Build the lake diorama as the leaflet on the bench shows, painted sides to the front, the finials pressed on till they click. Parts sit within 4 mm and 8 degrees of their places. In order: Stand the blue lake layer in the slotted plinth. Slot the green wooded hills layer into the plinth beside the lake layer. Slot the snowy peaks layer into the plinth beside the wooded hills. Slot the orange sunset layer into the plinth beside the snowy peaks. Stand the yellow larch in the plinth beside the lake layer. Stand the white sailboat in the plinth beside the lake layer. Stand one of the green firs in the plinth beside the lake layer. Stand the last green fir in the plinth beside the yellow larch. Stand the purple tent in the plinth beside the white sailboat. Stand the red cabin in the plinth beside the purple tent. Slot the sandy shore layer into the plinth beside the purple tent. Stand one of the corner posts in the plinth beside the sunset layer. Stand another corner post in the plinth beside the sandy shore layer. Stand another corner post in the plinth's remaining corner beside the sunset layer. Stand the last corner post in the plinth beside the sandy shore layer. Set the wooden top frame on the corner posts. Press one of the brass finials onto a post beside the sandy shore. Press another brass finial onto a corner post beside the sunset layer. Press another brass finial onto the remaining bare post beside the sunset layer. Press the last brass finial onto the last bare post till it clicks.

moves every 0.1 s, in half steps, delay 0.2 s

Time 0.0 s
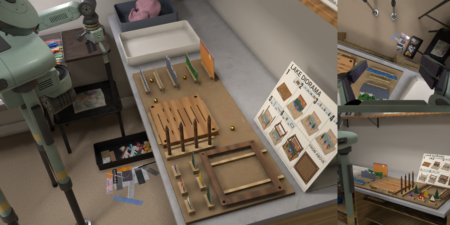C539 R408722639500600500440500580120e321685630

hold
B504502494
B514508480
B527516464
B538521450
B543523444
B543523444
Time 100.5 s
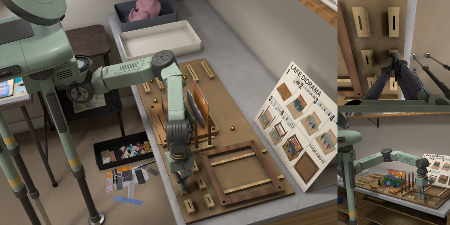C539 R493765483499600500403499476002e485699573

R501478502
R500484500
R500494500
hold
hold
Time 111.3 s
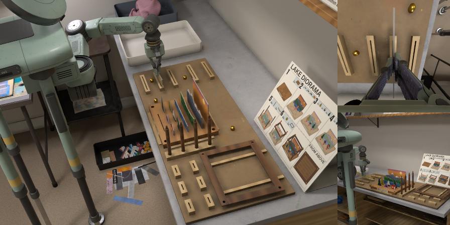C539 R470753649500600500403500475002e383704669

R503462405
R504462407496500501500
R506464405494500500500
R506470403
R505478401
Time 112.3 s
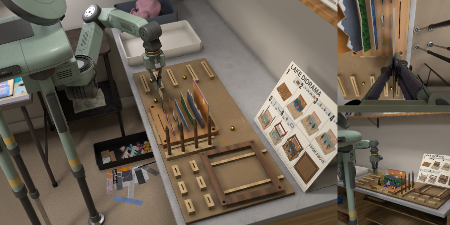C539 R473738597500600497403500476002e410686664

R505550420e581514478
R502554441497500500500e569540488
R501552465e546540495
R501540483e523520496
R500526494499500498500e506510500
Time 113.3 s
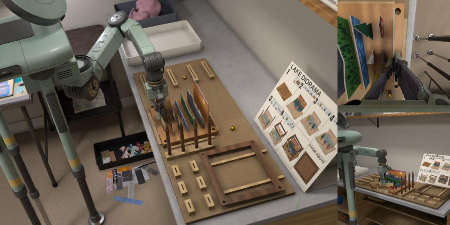C539 R474756572501600494403500476002e436694659

R503522503
R501518502
R500510500
R497506500
R494504500
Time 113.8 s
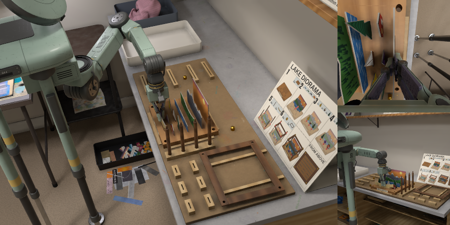C539 R474760573501600494403499476002e436695659

R497506500
R503508500
R503510500
R502510499503500500500
R502512499508500501500
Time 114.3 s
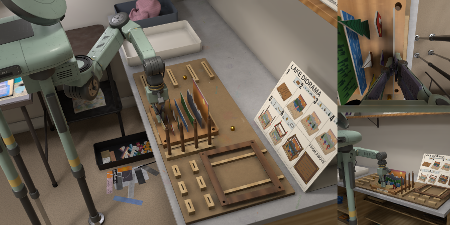C539 R474762573501600494403499476002e437696659

R502514499510500502500
R502508499507500502500
hold
hold
R500500500500500500510
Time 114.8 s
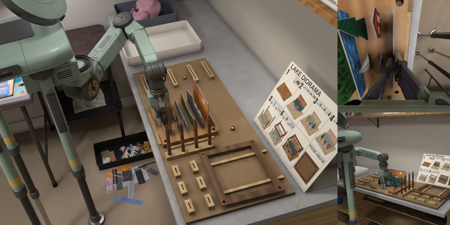C539 R474764572499600500403499475002e441694656

R500500500500500500503
R500496500
R500480500
R502458499500500500522
R503436497
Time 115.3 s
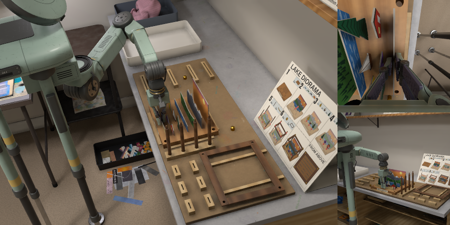C539 R474764572500600500403500475008e441694656

R509422492
R529422478e523472475
R548432461e558498463
R560440453e569502451
R568444450
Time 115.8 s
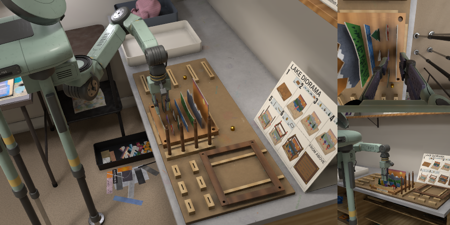C539 R478745569500600500403500475030e441687653

R569448446
R572456443
R577458442
R575460443
R575460443
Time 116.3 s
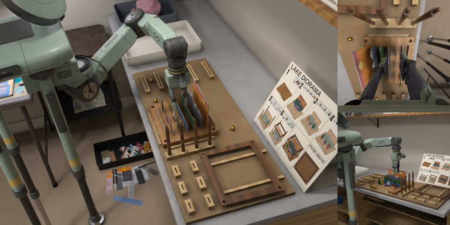C539 R498730554499600500403499475030e458683637

R572464443
R568470447
R560482453
R544510468
R528534481
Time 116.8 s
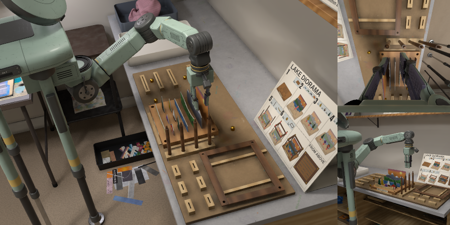C539 R517720539499600500403499475030e470680615

R515538493
R503528497
R500514500
R500504500
hold
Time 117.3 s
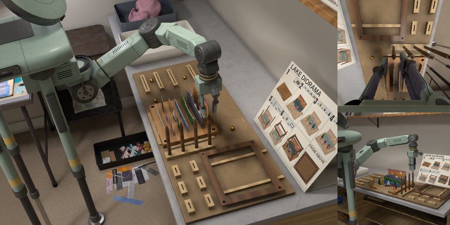C539 R522727535499600500403499475030e475683610

hold
R500520500
R500542500
R500560500
R500568500499500498500
R500566500
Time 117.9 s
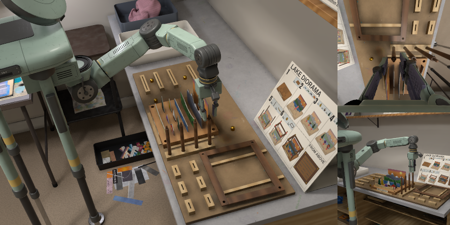C539 R522732535500600500403500475030e475685611

R500556500
R500540500
R500526500
R500512500
hold
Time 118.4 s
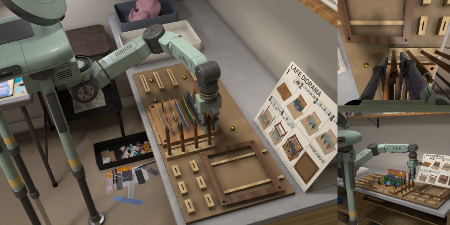C539 R522748535500600500403500475030e477692614

hold
R500498500500500500470
hold
R500500500
hold
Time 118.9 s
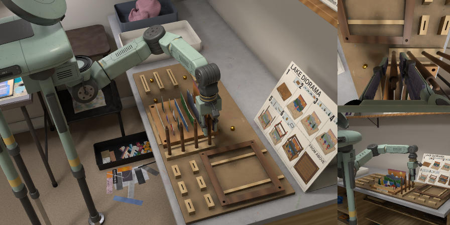C539 R522749535500600500403500475026e477693614

hold
hold
hold
hold
hold
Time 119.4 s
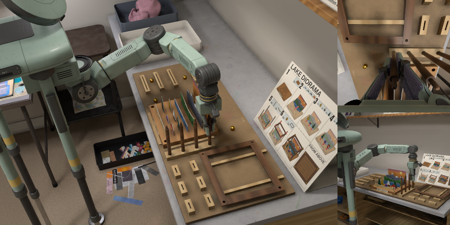C539 R522749535500600500403500475011e477693614

R500494500
R500488500
R500480500
R500476500
R500482500
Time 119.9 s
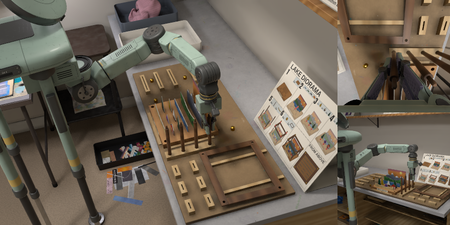C539 R522747535500600500403500475011e477692614

hold
hold
hold
R500480500
R503462503
R512460516500504500500
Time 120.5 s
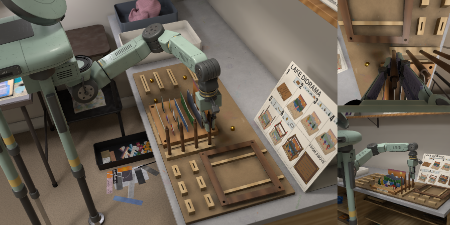C539 R522744535500600500403500475011e476690613

R523472533501510502500
R537480555501516502500
R546484571500522500500
R543486587500526500500
R533490593502526499500
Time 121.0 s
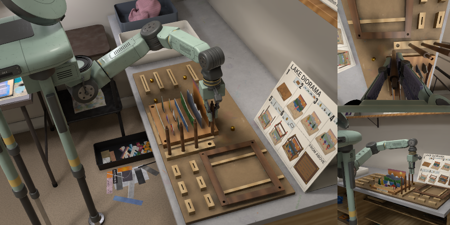C539 R527736542500600500402500482011e475688615

R511492596502524499500
R493492596500524500500
R484492595500526500500
R480494599501526502500
R477496596501524502500
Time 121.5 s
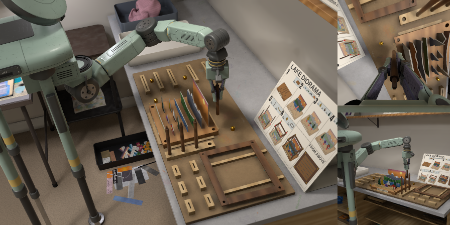C539 R533733568500600500400500506011e468690628

R476496597501524502500
R474494596501524502500
R474494596501524502500
R475496590501522502500
R474498577501522502500e453498535
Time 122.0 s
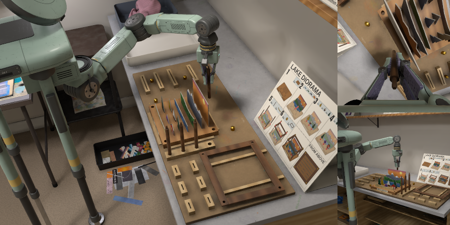C539 R527731595500600500405500530011e455692645

R463504553500520500500e447482530
R454512529500518500500e448488529
R459528511501512502500
R473540502500506503500
R489538499
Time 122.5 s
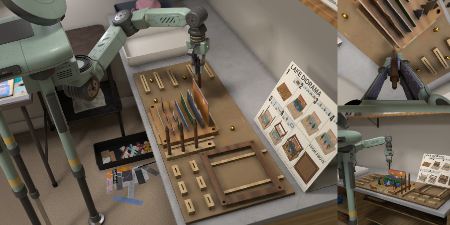C539 R517732612500600500413500549011e440691655

R497526500
R500512500
hold
R500500500
hold
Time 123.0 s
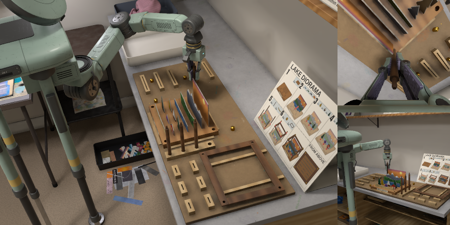C539 R514740613499600500414499551011e438695658

R500502500
R500514500
R500524500
R500522497
R500516500
R500514500499500498500
R498516501
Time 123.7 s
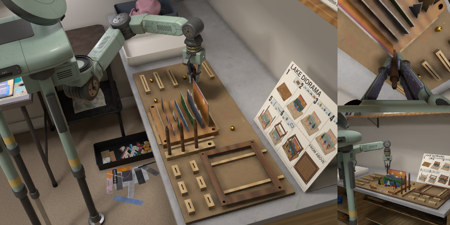C539 R514744613499600500414499551011e438697658

R498516501499500498500
R500514500
R500508500
hold
hold
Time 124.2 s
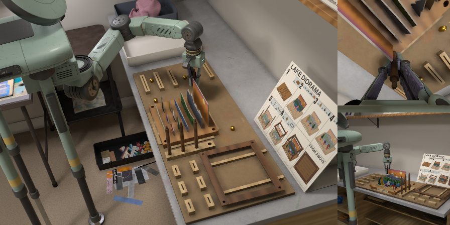C539 R514748613500600499414500551011e437699659

R501502502500500500513
hold
R500502500
hold
hold
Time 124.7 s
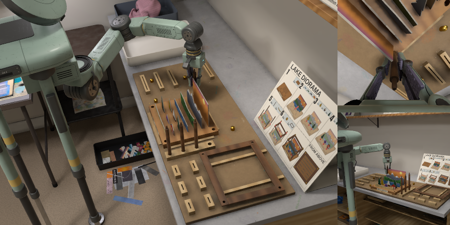C539 R514748613500600500414500551023e437699659

hold
R500488500
R500466500
R500440500
R500422500
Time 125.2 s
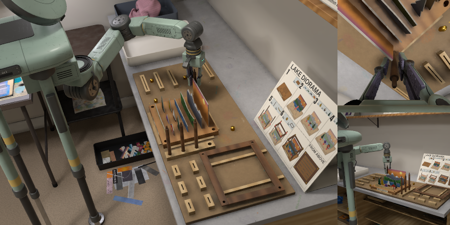C539 R514746613500600500414500551024e437699659

R500418500
R499420498
R497436487500498500506
R490464469500492500500
R481484448501486502500
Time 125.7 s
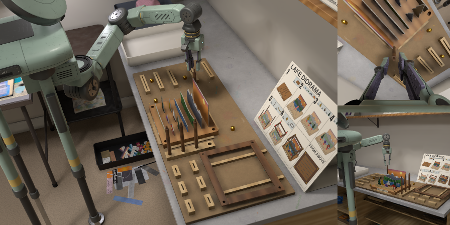C539 R513725613500600499414500551024e437689656

R472494421501480502500
R466496405500476500500
R464498399500474500500
R465498401498474501500
R464498399498474501500e536494472
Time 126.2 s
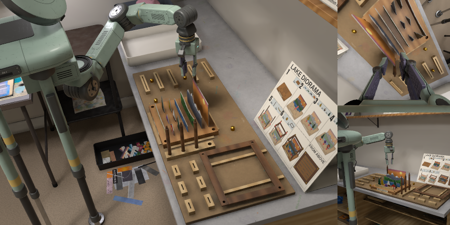C539 R507722593500600500406500535030e440683651

R464498399497474500500e545504469
R465500398497474500500e551506464
R465498401500474500500e550498454
R464498399500474500500e555504447
R464498399498474501500e553500442
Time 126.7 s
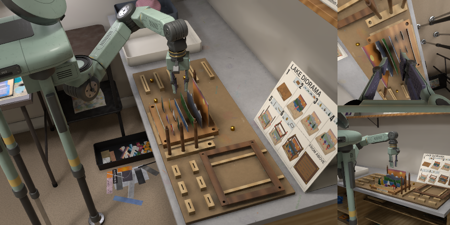C539 R497721565500600500401500511030e450679642

R465498398498474501500e556502436
R465498401500474500500e551498430
R465498404500474500500e548504427
R469506415497478500500e539504435
R476520436497484500500e525502455
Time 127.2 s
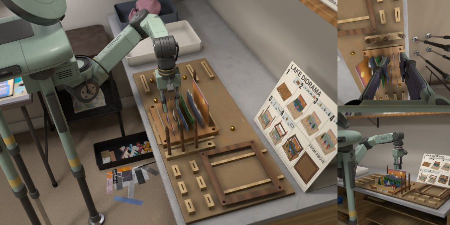C539 R487721537500600501401500486030e465679625

R487528464500490500500
R497530487
R500522497
R498510501497500500500
hold
